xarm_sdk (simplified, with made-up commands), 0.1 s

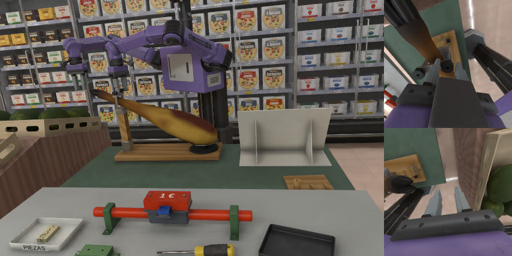R 569 -301 1173, 0 1 -100, 58 -82 0, 33. L 439 -121 1148, 0 0 -100, -99 -13 0, 37. Base. Camera 1244 1258 1383, -65 -70 -29, -71 70 -9
right.set_servo_cartesian([569.3, -301.5, 1172.8, -179.8, -0.3, 35.3])
right.set_gripper_position(299)
left.set_servo_cartesian([438.5, -120.6, 1147.8, 179.9, 0.1, -82.6])
left.set_gripper_position(339)
base.move(0.0, 0.0, 0.0)

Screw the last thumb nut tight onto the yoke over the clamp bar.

right.set_servo_cartesian([569.2, -301.5, 1172.7, -179.8, -0.3, 35.3])
left.set_servo_cartesian([438.7, -120.8, 1147.7, 179.9, 0.1, -49.1])
